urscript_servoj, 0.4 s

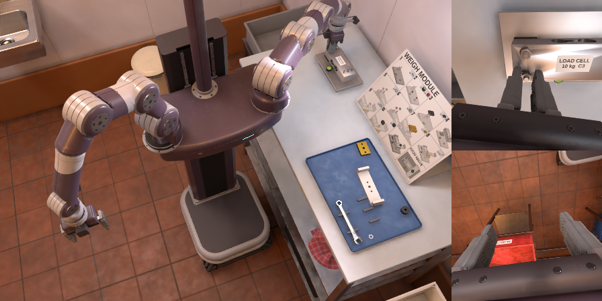R joints 60 13 39 95 0 33 -60, 237 -498 244, 0 0 -100, 0 100 0, 94. L joints 125 80 9 39 0 53 131, -255 638 84, 1 -1 -100, 97 -23 1, 18. Torso joints 888. Base. Camera 824 -224 1496, -48 15 -87, 37 93 -4
servoj([1.0497, 0.2304, 0.6758, 1.6666, -0.0002, 0.5702, -1.0497]) # right
rq_move(0) # right
servoj([2.1819, 1.3956, 0.1595, 0.6765, -0.0007, 0.9229, 2.2947]) # left
rq_move(206) # left
set_torso([0.888])
set_base([0.000, 0.000, 0.0000])

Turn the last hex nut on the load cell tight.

servoj([2.1813, 1.3937, 0.1610, 0.6784, -0.0004, 0.9221, 2.4100]) # left
rq_move(255) # left
set_base([0.000, 0.000, -0.0001])
